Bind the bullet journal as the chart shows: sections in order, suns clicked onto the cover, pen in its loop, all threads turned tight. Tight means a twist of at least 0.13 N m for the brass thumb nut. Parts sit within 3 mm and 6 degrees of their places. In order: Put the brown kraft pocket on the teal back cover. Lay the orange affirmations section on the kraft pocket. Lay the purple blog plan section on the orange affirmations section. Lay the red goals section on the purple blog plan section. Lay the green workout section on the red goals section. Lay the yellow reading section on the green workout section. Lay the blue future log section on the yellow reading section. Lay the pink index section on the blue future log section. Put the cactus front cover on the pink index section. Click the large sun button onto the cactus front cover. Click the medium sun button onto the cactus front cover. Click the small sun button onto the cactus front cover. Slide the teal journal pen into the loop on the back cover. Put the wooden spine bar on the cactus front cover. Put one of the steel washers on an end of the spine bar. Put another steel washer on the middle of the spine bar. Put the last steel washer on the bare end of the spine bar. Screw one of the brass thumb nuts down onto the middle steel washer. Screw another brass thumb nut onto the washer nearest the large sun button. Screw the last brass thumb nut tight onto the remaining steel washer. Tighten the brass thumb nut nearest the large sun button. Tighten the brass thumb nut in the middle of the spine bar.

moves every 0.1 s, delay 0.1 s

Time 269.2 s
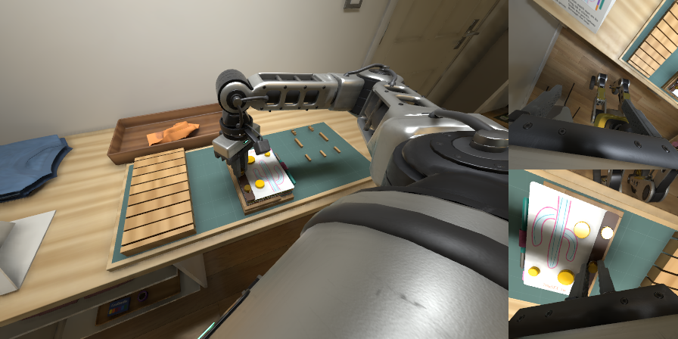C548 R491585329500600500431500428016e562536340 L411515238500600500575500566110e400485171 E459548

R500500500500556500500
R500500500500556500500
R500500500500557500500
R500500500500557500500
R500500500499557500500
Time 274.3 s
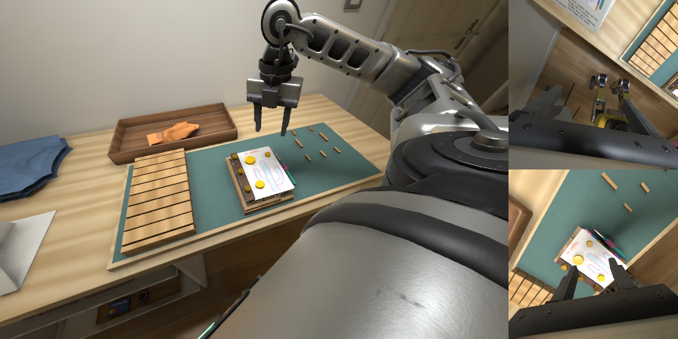C548 R511563344500600500596500471056e580530332 L411515238500600500575500566110e400486171 E459548

R519488515501477500500
R511493508500487500500
R503498503500495500500
R500500500
hold
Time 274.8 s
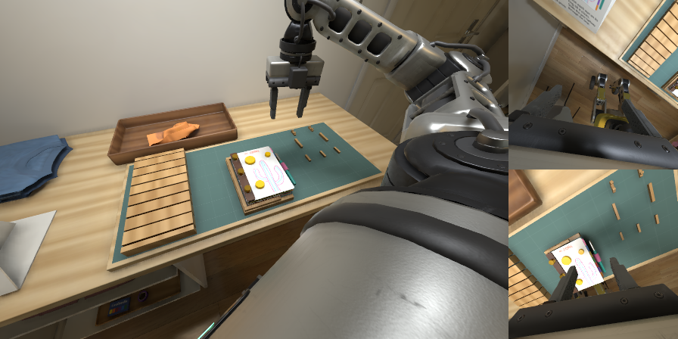C548 R521556351500600500599500511060e585528329 L411515238500600500575500566110e400486171 E459548

hold
hold
hold
hold
hold
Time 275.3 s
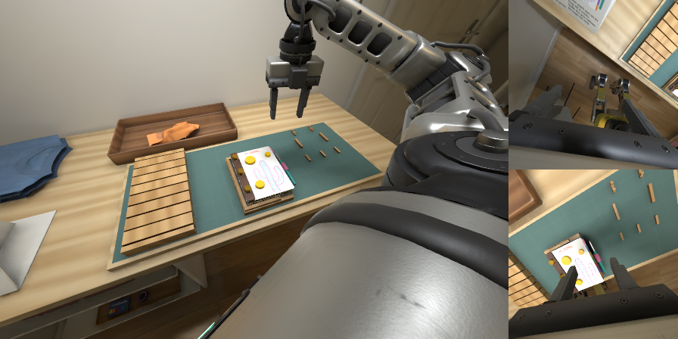C548 R521556351500600500599500512060e585528329 L411515238500600500575500566110e400486171 E459548

hold
hold
hold
hold
hold
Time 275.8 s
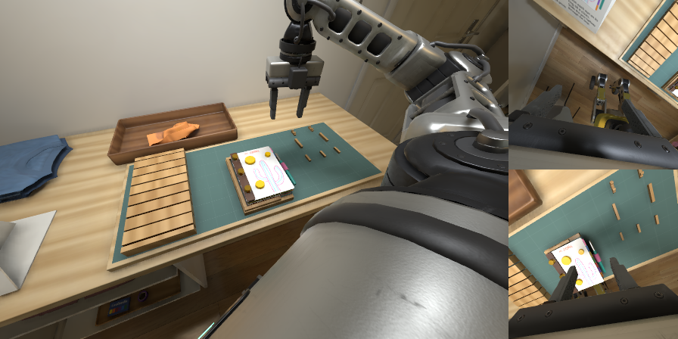C548 R521556351500600500599500512060e585528329 L411515238500600500575500566110e400486171 E459548

done
